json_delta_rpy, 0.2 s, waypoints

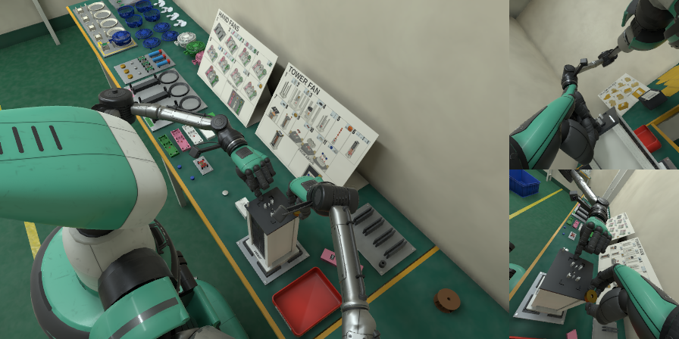R 429 -91 249, 0 1 -100, 26 97 1, 16, tips 14 32 124, 23 64 126, 6 61 125, -9 40 61, -21 40 55. L 378 -2 242, 0 -71 -71, 2 71 -71, 0, tips 21 -44 80, 17 -46 124, 6 -43 75, -10 -40 66, -22 -39 60. Base. Camera 117 -419 985, 31 53 -79, 83 -55 -4

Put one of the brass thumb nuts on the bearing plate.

{"right": {"position": {"x": 0.2, "y": 0.0, "z": -0.3}, "rotation": {"roll": 0.0, "pitch": 0.0, "yaw": -1.0}, "grip": 0.02, "thumb": {"thumb_x": 1.0, "thumb_y": 5.0, "thumb_z": -1.0}, "index": {"index_x": 0.0, "index_y": -3.0, "index_z": -1.0}, "middle": {"middle_x": 1.0, "middle_y": -1.0, "middle_z": -1.0}, "ring": {"ring_x": -1.0, "ring_y": 0.0, "ring_z": 4.0}, "little": {"little_x": 0.0, "little_y": -1.0, "little_z": 4.0}}, "left": {"position": {"x": 1.2, "y": 0.1, "z": -5.4}, "rotation": {"roll": 0.2, "pitch": 0.1, "yaw": 0.1}, "thumb": {"thumb_x": 0.1, "thumb_y": -0.1, "thumb_z": -0.1}, "index": {"index_x": -0.1, "index_y": 5.7, "index_z": -2.8}, "middle": {"middle_x": 0.1, "middle_y": 0.3, "middle_z": 0.8}, "ring": {"ring_x": 0.2, "ring_y": 0.4, "ring_z": 0.5}, "little": {"little_x": 0.0, "little_y": -0.1, "little_z": 0.0}}}
